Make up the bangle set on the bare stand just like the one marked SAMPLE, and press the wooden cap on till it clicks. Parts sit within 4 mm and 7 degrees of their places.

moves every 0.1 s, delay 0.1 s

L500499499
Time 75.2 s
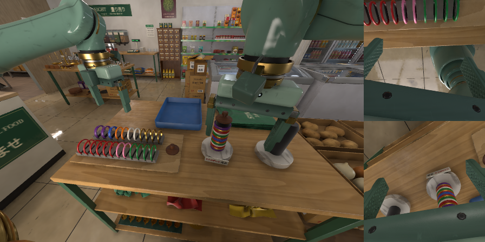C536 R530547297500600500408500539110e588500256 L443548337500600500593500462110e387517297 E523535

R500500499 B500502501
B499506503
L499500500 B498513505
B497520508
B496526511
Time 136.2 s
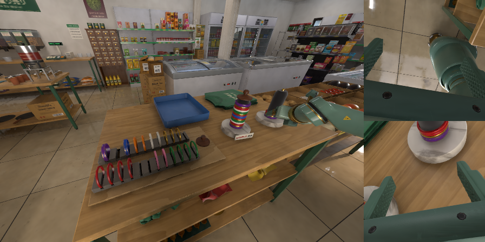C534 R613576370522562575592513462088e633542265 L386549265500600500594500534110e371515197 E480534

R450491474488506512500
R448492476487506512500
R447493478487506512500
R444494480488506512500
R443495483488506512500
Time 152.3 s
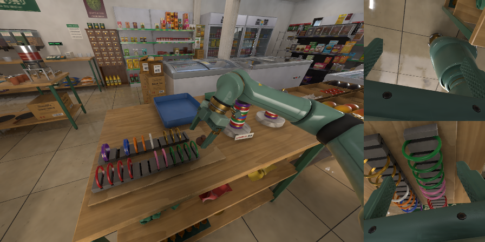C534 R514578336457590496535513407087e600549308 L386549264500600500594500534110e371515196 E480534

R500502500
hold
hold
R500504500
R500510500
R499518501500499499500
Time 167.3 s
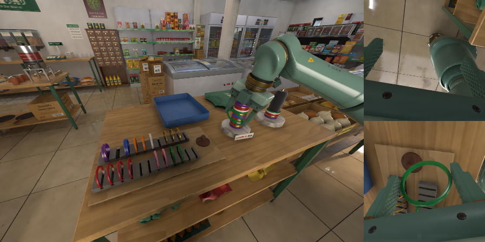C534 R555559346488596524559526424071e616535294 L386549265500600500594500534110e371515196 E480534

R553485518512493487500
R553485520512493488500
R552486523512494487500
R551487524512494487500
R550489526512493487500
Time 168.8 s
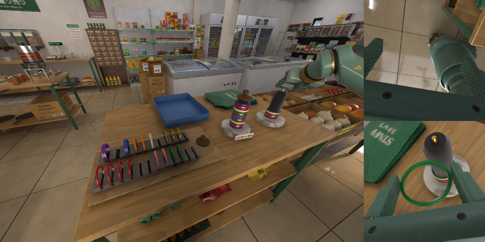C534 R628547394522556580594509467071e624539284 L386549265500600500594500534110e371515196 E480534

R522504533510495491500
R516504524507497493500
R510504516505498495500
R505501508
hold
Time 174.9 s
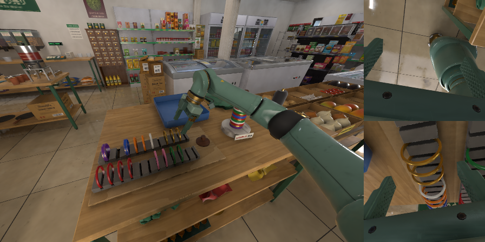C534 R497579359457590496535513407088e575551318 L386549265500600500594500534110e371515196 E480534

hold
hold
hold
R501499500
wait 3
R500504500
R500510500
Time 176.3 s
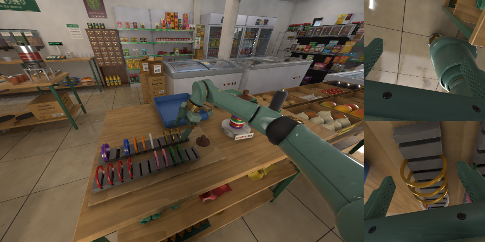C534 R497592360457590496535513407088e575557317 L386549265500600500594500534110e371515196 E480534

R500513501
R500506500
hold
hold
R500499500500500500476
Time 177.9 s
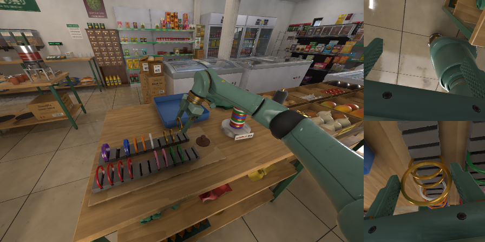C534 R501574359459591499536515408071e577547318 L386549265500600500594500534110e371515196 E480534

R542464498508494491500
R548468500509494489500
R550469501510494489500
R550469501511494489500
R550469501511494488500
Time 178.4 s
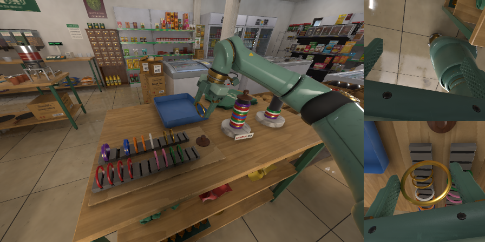C534 R525557358475596512549523416071e591533312 L386549265500600500594500534110e371515196 E480534

R551470503511494488500
R553472505511493488500
R554474507511493487500
R554476509512494487500
R554479512512494487500
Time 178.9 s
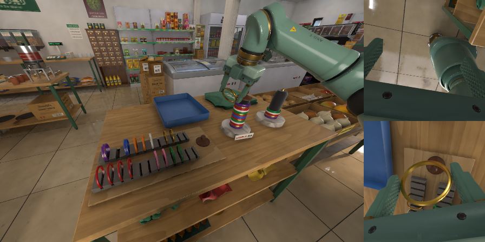C534 R552543361493595530564527428071e604523303 L386549265500600500594500534110e371515196 E480534

R555482514512493487500
R555486516513493486500
R555489519513493486500
R553492521513493487500
R553495524513493487500
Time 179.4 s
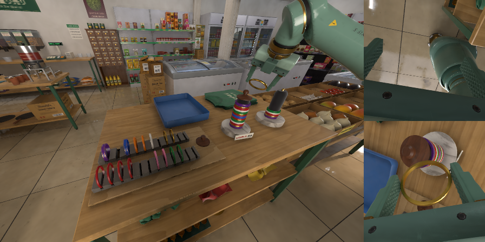C534 R581536370509586550578525443071e614525294 L386549265500600500594500534110e371515196 E480534

R552499526513493487500
R551503528513493487500
R550506529513494487500
R548509531512494488500
R545512532512493488500
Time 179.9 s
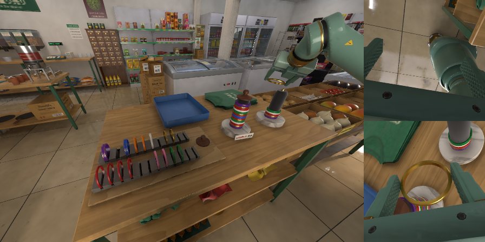C534 R607538385520570569589516458071e620532288 L386549265500600500594500534110e371515196 E480534

R545514533512493488500
R544516532512494489500
R542516531512494489500
R537515529511494490500
R532512525509495491500
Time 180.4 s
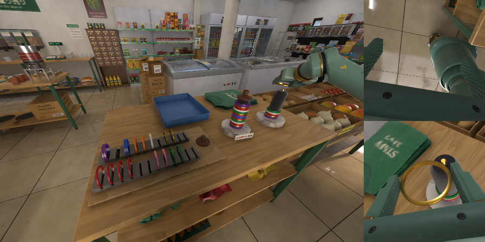C534 R630547402523550583595505471071e622538287 L386549265500600500594500534110e371515196 E480534

R524509518507497494500e497501505
R515505511505498496500
R508502505
hold
hold
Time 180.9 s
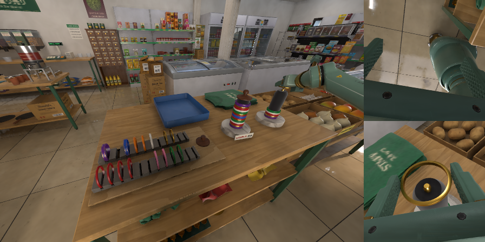C534 R637550408523543587597500474071e620538289 L386549265500600500594500534110e371515196 E480534

hold
R500504500
R499511500
R499518500
R500523500
R500527500
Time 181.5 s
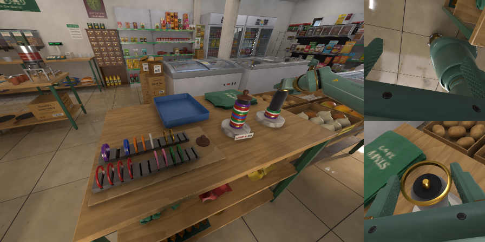C534 R637555408523542587597500474071e621540289 L386549265500600500594500534110e371515196 E480534

R500529500
R500534499
R500537499
R500535499
R499530500
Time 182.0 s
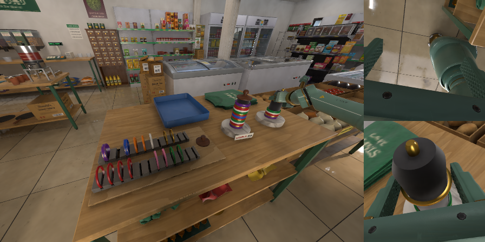C534 R637573408524542588597500474071e621545289 L386549265500600500594500534110e371515196 E480534

R499523499
R500515499500500500517
R500507499
hold
hold
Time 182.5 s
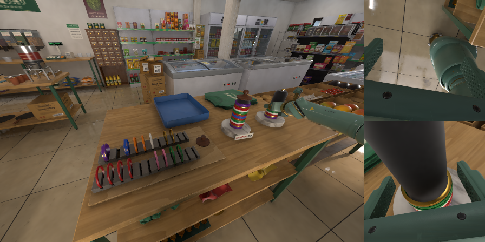C534 R637582408523542588597500474088e620547289 L386549265500600500594500534110e371515196 E480534

hold
hold
R499497493
R497495486499500501500
R495492475498501502500
R491489466498501502500
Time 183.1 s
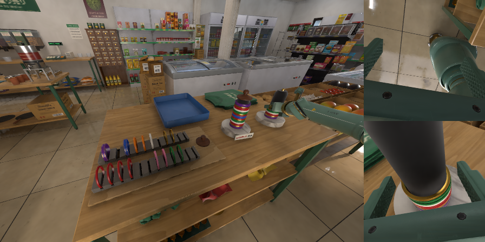C534 R636581404523543587597501474088e624546284 L386549265500600500594500534110e371515196 E480534

R487487457497501503500
R482487453496502504500
R473488454494503506500
R465490458493504507500
R459492464491504508500e505500489
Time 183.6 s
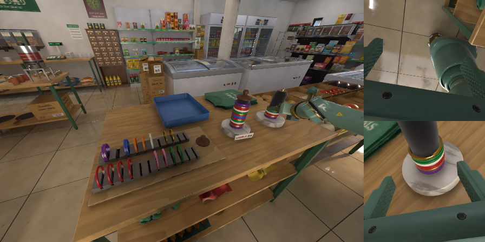C534 R625574382524551583595506469088e632543267 L386549265500600500594500534110e371515197 E480534

R456493467490505510500e501502498
R454495469490505510500
R452496470490505510500
R450496471489505510500
R450496473489505510500
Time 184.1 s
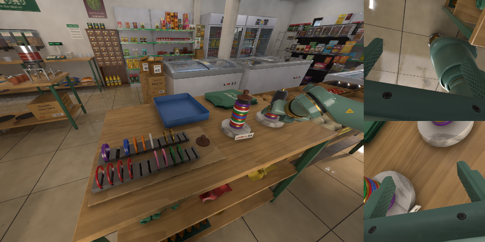C534 R601571364520567571590516459088e631542269 L386549264500600500594500534110e371515196 E480534

R449497473489506510500
R448498474489506510500
R447498475490505510500
R446498476490505510500e482492533
R447498477489505510500
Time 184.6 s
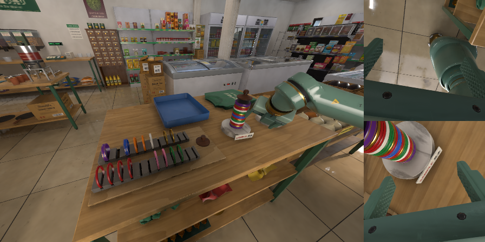C534 R574570351513582556581524447088e624540284 L386549264500600500594500534110e371515196 E480534

R447498478490505509500
R445500478490505509500
R445500479490505510500
R445500479489505510500
R444499480489506510500
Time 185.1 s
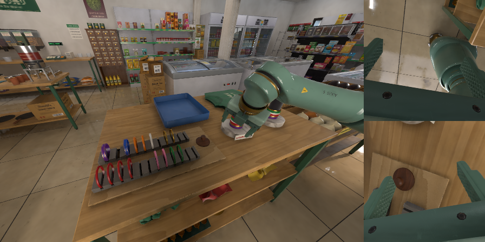C534 R545569340502592540571527435088e609537301 L386549265500600500594500534110e371515196 E480534

R443500481490506510500
R444501482490505511500
R444500482490505511500
R444500482491505510500
R444500482491505510500
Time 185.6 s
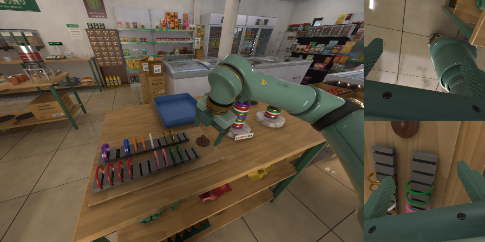C534 R516570330489597524559526423088e587540315 L386549265500600500594500534110e371515196 E480534

R443500482490505511500
R443499482490505511500
R445499482491505510500
R444499482491505510500
R444500483491505510500
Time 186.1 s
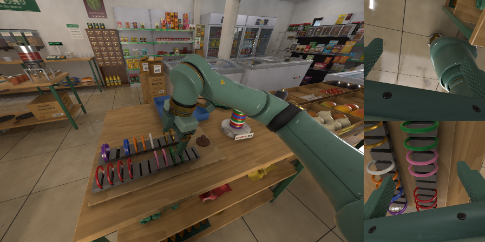C534 R486570321473596509547521414088e563547320 L386549265500600500594500534110e371515196 E480534

R443500483490505511500
R445502483491505511500
R456512487493504509500
R469521493495503506500
R482521498497502504500
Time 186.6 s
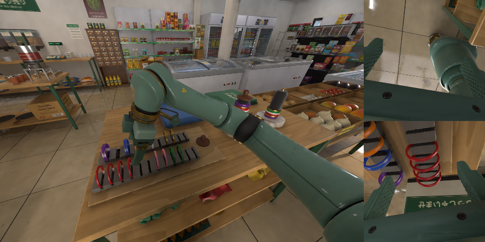C534 R460573314458591497536514408088e545558318 L386549265500600500594500534110e371515197 E480534

R493517500
R498509500
R500503500
hold
hold
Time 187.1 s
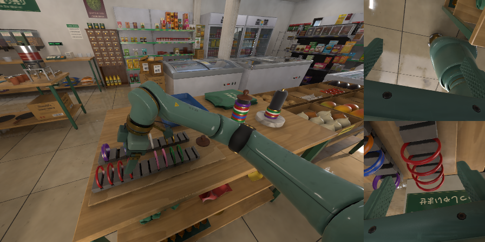C534 R456579314456590496535513407088e545562317 L386549265500600500594500534110e371515196 E480534

R500504500
R499510501
R499518502
R499523503
R499525503
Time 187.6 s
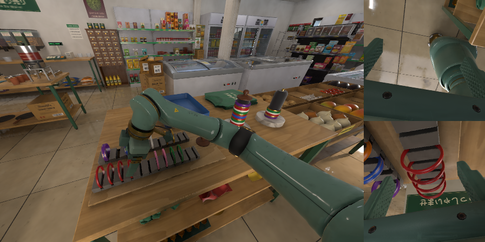C534 R456586315456590496535513407088e545566316 L386549265500600500594500534110e371515196 E480534

R498525503
R499520502
R500513501
R500506501
hold
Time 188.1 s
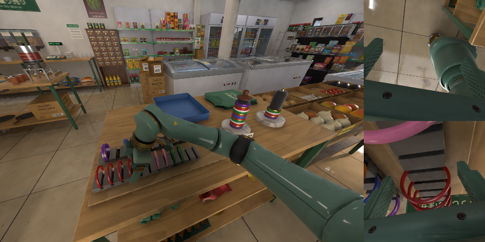C534 R455596316456590496535513407088e546571314 L386549265500600500594500534110e371515196 E480534

hold
R500499499500500500476
hold
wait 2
R501498499
R501493500500500500490
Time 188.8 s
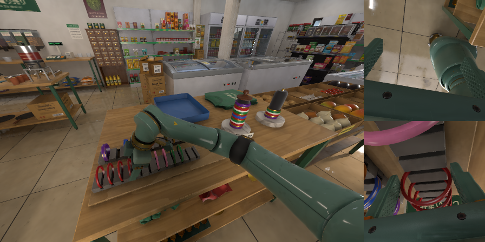C534 R455596316456590496535513407071e546571314 L386549265500600500594500534110e371515196 E480534

R501486500
R501474498
R503464496
R510457497502499498500
R520457501503498496500
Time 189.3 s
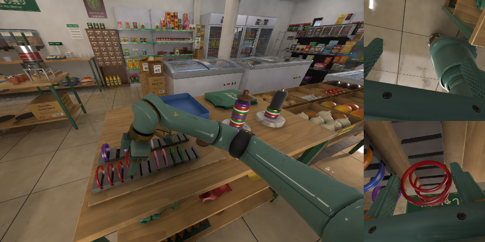C534 R456583315457590496535513407071e546562317 L386549265500600500594500534110e371515196 E480534

R534465509505497494500
R545476516507496493500
R550483520508495492500
R552485521508495491500
R552486521508495490500
